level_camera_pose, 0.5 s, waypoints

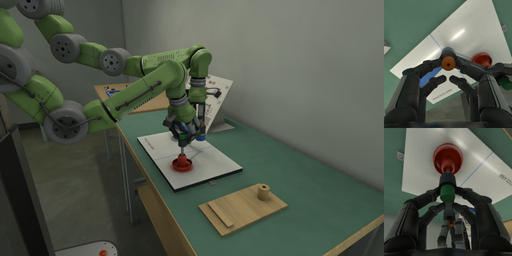R -11 330 734, 18 93 32, -86 0 51, 19, tips 19 -17 147, 18 18 147, -18 15 146, -18 -14 146. L 25 316 832, 0 100 0, -17 0 -98, 21, tips 19 19 147, 18 -18 146, -18 -10 144, -18 11 144. Base. Camera 461, 1 38 93, 100 -2 0
R497583434518593532414500551019t500500500i500500500m500500500r500500500 L506579458500600500483500402021t500500500i500500500m500500500r500500500 B500500500

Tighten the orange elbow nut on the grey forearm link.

R497582433519593533415499552004t501526488i500462481m500462473r499535477 L507579460500600500448500414028t500504501i500496501m500495501r500505501
